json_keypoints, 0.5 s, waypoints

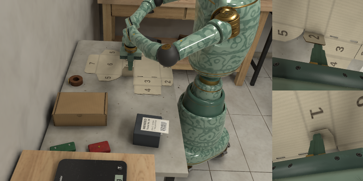R 487 -60 22, 1 14 -99, 100 -1 1, 0. L 486 135 75, 0 -8 -100, -100 0 0, 0. Base. Camera 475 1362 911, -2 -78 -63, -100 -1 5
{"right": {"points": [486.6, -76.8, 140.9, 477.4, -59.6, 22.1, 497.4, -59.7, 22.2]}, "left": {"points": [486.3, 144.8, 194.6, 475.8, 135.2, 75.1, 495.8, 135.1, 75.0]}, "base": [0.0, 0.0, 0.000]}

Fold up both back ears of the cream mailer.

{"right": {"points": [486.9, -76.5, 137.5, 477.5, -59.1, 18.7, 497.8, -59.2, 18.8]}, "left": {"points": [487.0, 95.6, 161.8, 476.1, 76.9, 43.3, 496.4, 76.8, 43.2]}, "base": [0.0, 0.2, 0.001]}
